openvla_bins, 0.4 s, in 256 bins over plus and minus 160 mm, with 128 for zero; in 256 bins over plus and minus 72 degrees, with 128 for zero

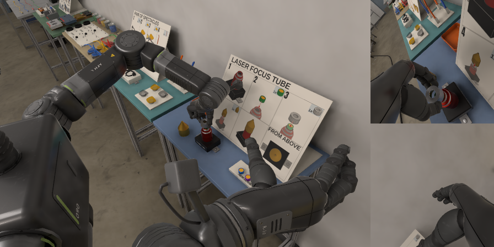R 151 36 358, 38 -52 76, 92 10 -39, 96, tips 15 -12 123, 21 106 124, 4 106 125, -13 107 122, -28 104 102. L 75 -6 960, 15 74 66, 50 52 -70, 26, tips 14 -26 124, 24 -66 125, 6 -68 125, -10 -43 56, -22 -42 51. Base. Camera 756, -14 -74 -66

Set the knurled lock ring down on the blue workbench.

128 128 128 128 128 128 255 128 128 128 128 128 128 128 128 128 128 128 128 128 128 128 128 131 107 138 178 173 30 129 128 127 128 128 128 128 128 128 128 128 128 128 128 128 128 128 128
